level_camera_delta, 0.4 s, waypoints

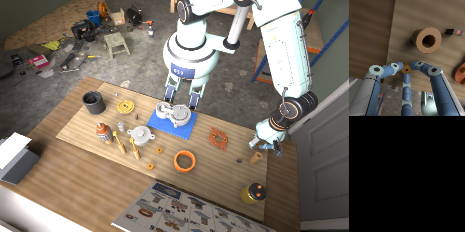R 358 610 296, 0 100 0, -82 0 58, 18, tips 0 -18 146, 14 8 147, -15 8 146. Base. Camera 1438, 3 82 57, 100 -4 0

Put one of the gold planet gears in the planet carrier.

R373436550500524500485t500507497i489494494m509495496 B500500500
